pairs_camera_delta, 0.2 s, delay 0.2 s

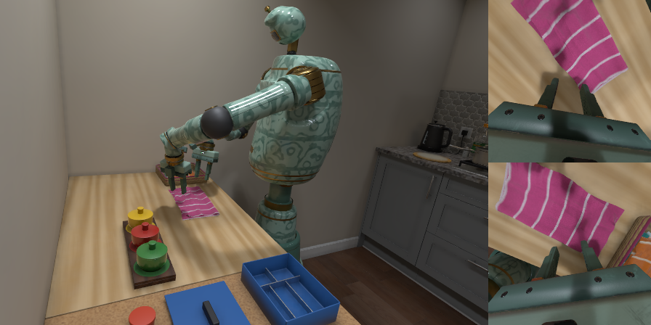R -189 61 1306, -18 98 12, -89 -22 39, 43. L -257 104 1141, 0 89 46, 90 20 -39, 42. Base. Camera 537, 10 -95 -28

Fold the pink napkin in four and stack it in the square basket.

R: position x=+23 y=+15 z=-17 rotation rx=-1.2 ry=+16.2 rz=+4.3 grip=+3 | L: position x=-12 y=-2 z=+32 rotation rx=-1.4 ry=+16.2 rz=+5.1 grip=+3 | base forward=+0 left=+0 turn_left=+0.0
